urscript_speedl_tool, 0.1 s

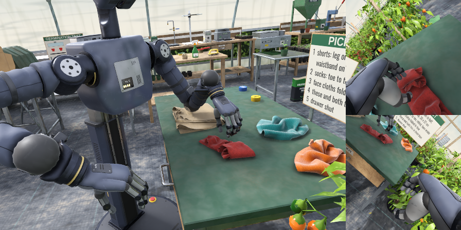R -144 378 409, 13 99 5, 94 -14 32, 48, tips 15 16 124, 21 79 126, 4 78 125, -13 79 122, -28 81 109. L 166 415 796, 4 100 -8, -41 9 91, 40, tips 15 -19 124, 21 -74 125, 4 -74 125, -12 -75 122, -27 -77 109. Base. Camera 1317, -3 38 92, 100 9 0

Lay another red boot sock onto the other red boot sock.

speedl(in_tool([0.000, 0.000, 0.000, 0.00, 0.00, 0.00]), a=5) # right
rq_move(128) # right
set_thumb([0.000, 0.000, 0.000]) # right
set_index([0.000, 0.000, 0.000]) # right
set_middle([0.000, 0.000, 0.000]) # right
set_ring([0.000, 0.000, 0.000]) # right
set_little([0.000, 0.000, 0.000]) # right
speedl(in_tool([0.005, -0.052, 0.004, -0.53, 0.03, 0.04]), a=5) # left
rq_move(147) # left
set_thumb([0.000, 0.000, 0.000]) # left
set_index([0.000, 0.000, 0.000]) # left
set_middle([0.000, 0.000, 0.000]) # left
set_ring([0.000, 0.000, 0.000]) # left
set_little([0.000, 0.000, 0.000]) # left
set_base([0.000, 0.000, 0.00])
